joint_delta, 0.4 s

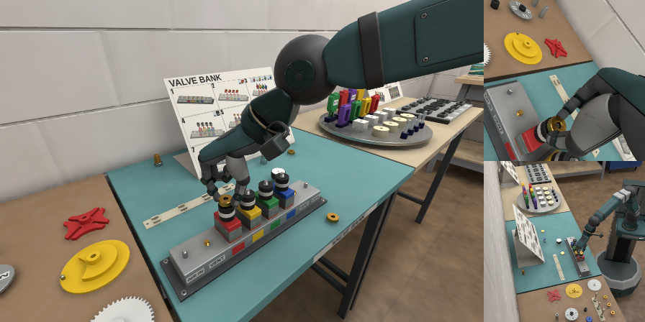R joints 38 23 85 35 0, 567 -372 118, 0 0 -100, 79 -61 0, 9, tips 14 29 124, 15 62 125, 7 44 65. Torso joints 472. Base. Camera 600 -55 360, -17 -86 -47, -98 21 -2

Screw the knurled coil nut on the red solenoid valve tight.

R501500500500500501t500496500i500504500m500500500 B500500500
